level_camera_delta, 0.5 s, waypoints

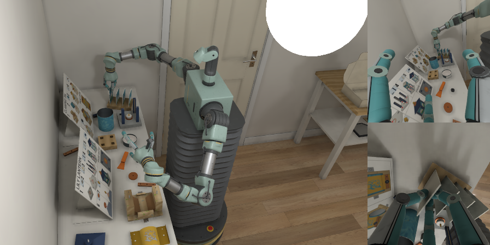R -383 1363 1891, -4 100 0, 100 4 -6, 0, tips 0 -8 146, 5 5 145, -5 5 146. L -130 1123 1153, -42 7 90, 88 -22 43, 142, tips 0 82 147, 71 -41 147, -71 -41 147. Base. Camera 1491, 6 65 76, 100 -9 0

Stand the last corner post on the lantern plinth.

R500504500501501501515t500519488i480487483m521486483 L500500500 B500500500
